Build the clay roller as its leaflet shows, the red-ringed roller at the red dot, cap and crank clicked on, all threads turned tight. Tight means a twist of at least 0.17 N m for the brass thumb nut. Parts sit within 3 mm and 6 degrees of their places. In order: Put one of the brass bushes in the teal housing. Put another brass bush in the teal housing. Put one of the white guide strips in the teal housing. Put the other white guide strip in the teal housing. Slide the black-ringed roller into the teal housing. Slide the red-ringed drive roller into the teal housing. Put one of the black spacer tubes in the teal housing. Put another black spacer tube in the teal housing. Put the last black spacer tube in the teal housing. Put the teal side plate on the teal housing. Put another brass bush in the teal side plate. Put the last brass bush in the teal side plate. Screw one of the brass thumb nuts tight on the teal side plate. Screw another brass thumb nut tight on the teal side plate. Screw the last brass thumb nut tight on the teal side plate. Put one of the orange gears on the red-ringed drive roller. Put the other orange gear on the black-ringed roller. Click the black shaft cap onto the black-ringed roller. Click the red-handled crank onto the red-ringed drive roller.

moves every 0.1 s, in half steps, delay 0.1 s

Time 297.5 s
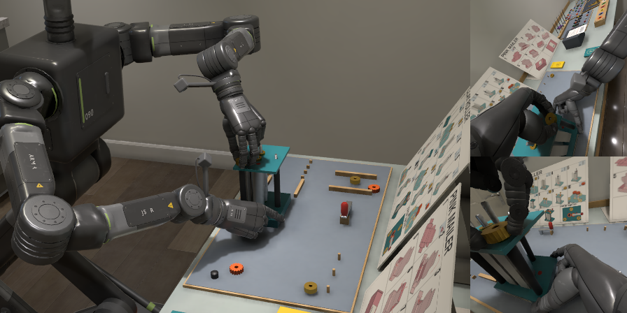C526 R503694570523564573595500470067t516492624i516601625m506545563r490543556l478542551e409647493 L495658574500600501453500588017t517469624i523436625m506437624r490458556l478458551e497617674

Lt498472488i498516494m500511495
hold
L496496501500502500500
Lt497473488
hold
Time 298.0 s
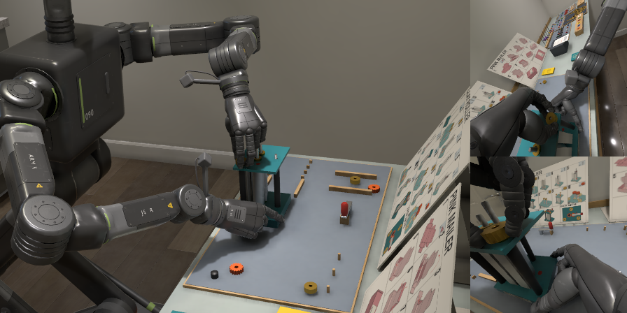C526 R502694570524564573595500469067t516492624i516601625m506545563r490543556l478542551e409647493 L495658574500600500468500595016t518468624i524436625m506438624r490457556l478458551e497618676

hold
L496496501500512500500
L496496501500522500500t496473489
L496496501500530500500
L496496501500528500500
L496496501500520500500t495473489m500510496
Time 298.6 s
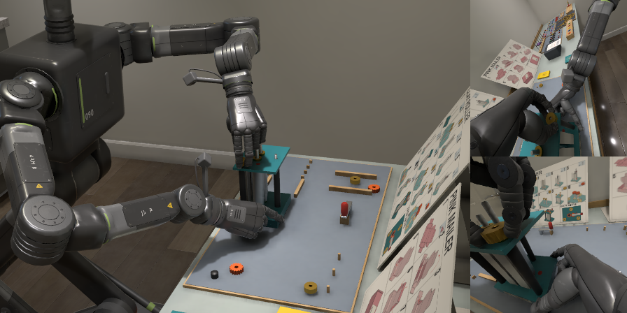C526 R502694570524564573595500469067t516491624i515601625m506545563r490543556l478542551e409647493 L495658574500600500481500598016t518468624i524436625m506438624r490457556l478458551e497619676

hold
hold
L496496501t494473488
hold
hold
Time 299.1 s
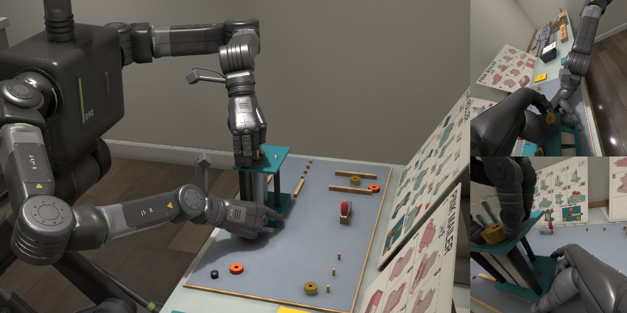C526 R502694570524564573595500469067t516492624i515601625m506545563r490543556l478542551e409647493 L495658574500600500486500599016t516468624i524436625m506438625r490457556l478458551e497619676

Lt497486496i499508498m500505498
L496494501t501500500i500501500m500501500
Lt501501500i500499500m500499500
Lt501501500i500498500m500498500
Lt500501500i500498500m500498500
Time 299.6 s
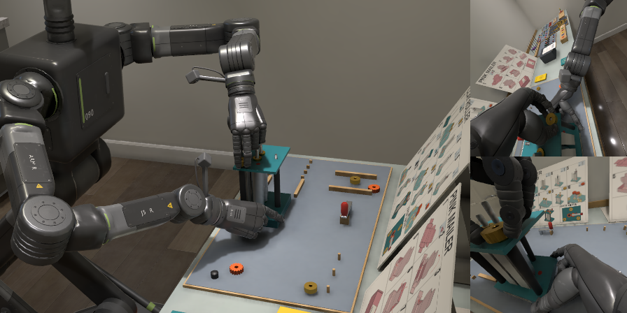C526 R502694570524564573595500469067t516492624i515601625m506545563r490543556l478542551e409647493 L495658574500600500487500599020t516471624i524435626m506437625r490457556l478458551e497619676

Lt501502500i500497500m500498500
Lt500505500i500497500m500495500r500501504l500502502
Lt499504500m501495500r500501503l501502503
Lm501497500r500502507l501502506
Li500499500r500501504
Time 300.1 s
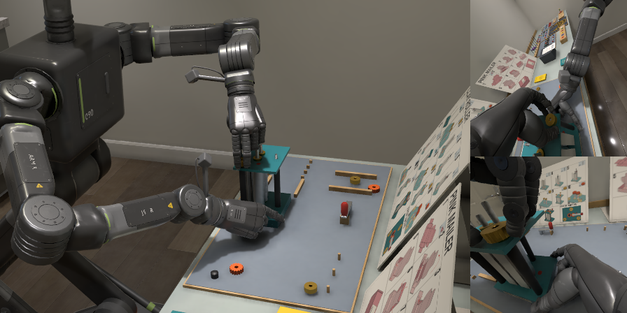C526 R503694570524564573595500469067t516492624i516602625m506545563r490543556l478542551e409647493 L495658574500600500487500599029t516475624i524431626m506431625r490458559l478460554e497619676

hold
L499494502t499504500i500496500m500497500r500500502l500500502
L499486502r500500502l500500502
L504470506500498500500r500500502
L517454512500492500500t500501500r500500502
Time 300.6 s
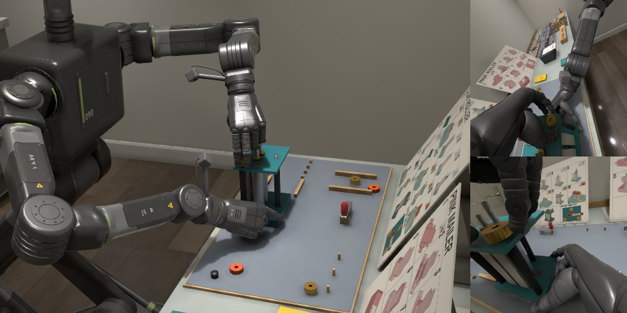C526 R503694570524564573595500470067t516492624i516602625m506545563r490543556l478542551e409647493 L495657574500600500487500599036t515479624i524428626m507428625r490459564l478461559e497619676

L536450523500482500500e498468518
L560458534500472500500e496470528
L578478544500464500500
Rt499526503 L587500549500460500500
L589520550500458500500
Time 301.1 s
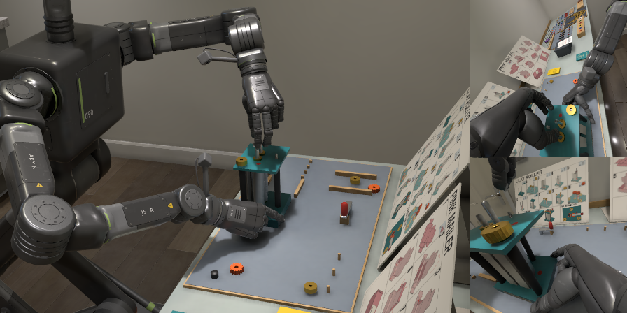C526 R503694570524564573595500470067t516492624i516602625m506545563r490543556l478542551e409647494 L507648581500600500468500595037t515479624i524427626m507428625r490459566l478461559e497613680

L589530550500460500500
L589538550501458498500
L589544550501458498500
L587552549501460498500e497518522
L585560548500460500500e497522516
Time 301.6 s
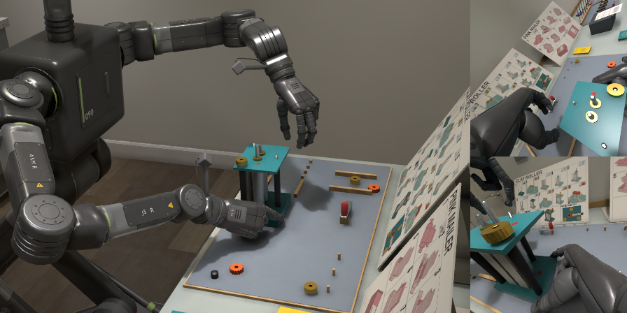C526 R503694570523564573595500470067t516492624i516602625m506545563r490543556l478542551e409647494 L528657592500600500439500579037t515479624i524427626m507428625r490459566l478461559e496616688

L585566547500460500500e497524509
L582570545500462500500
L584572546501462498500
L580572545501462498500
L580570545501462498500
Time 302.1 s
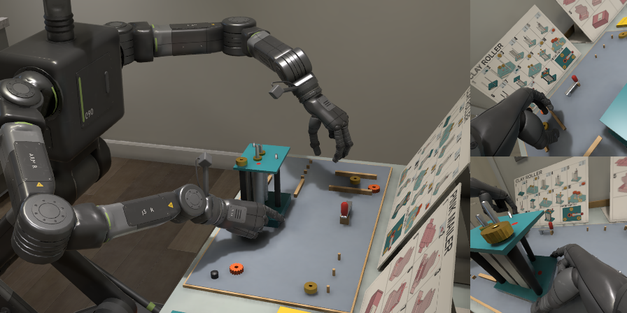C526 R503694570523564573595500470067t515492624i516602625m506545563r490543556l478542551e409647494 L548673604499600500417499556037t515479624i524427626m507428625r490459566l478461559e495623690

L578568544499462497500
L568558536499468497500
L548542527501478498500
L528522516500486500500
hold
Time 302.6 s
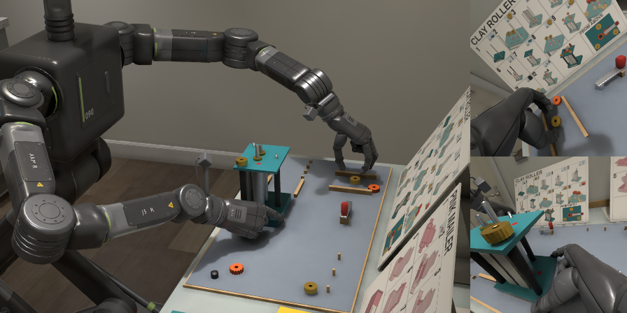C526 R503694570523565573595500470067t515492624i516602625m506545563r490543556l478542551e409647494 L563687612500600500406500534037t515479624i524427626m507428625r490459566l478461559e495630686

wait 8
L498498499
hold
hold
L498512499
L498524499e501506496
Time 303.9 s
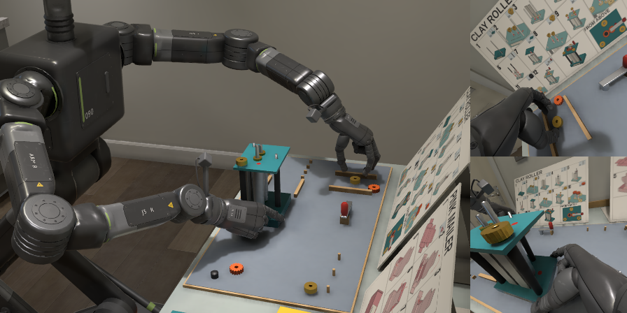C526 R503694570523564573595500470067t515492624i516602625m506545563r490543556l478542551e409647494 L564688613500600500405500532037t515479624i524427626m507428625r490459566l478461559e495630685

L497534501
L499530502t500497500i500504500m500503500
L497520501t500495500i500506500m500505500
L498512499t500495500i500506500m500505500
Lt500496500i500506500m500505500
